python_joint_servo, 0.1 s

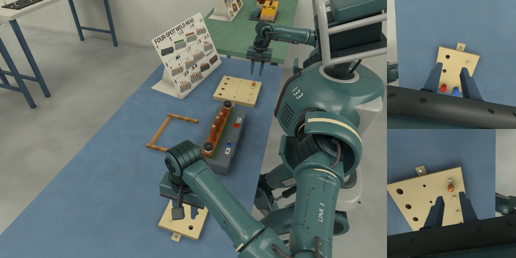R joints 125 102 -115 128 -89 102 -62, 287 -417 94, 0 0 -100, -100 0 0, 30. L joints 113 90 -102 122 -85 100 -58, 329 402 121, 0 1 -100, 100 1 0, 35. Torso joints 349. Base. Camera 184 723 736, 26 -69 -68, -94 -35 -1
right.servo_j([2.178, 1.773, -2.001, 2.228, -1.555, 1.774, -1.089])
right.gripper.move(0.030)
left.servo_j([1.970, 1.575, -1.775, 2.123, -1.476, 1.745, -1.008])
left.gripper.move(0.035)
torso.move(0.349)
base.move(0.000, 0.000, 0.000)

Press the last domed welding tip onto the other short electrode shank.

right.servo_j([2.169, 1.773, -2.009, 2.231, -1.567, 1.761, -1.088])
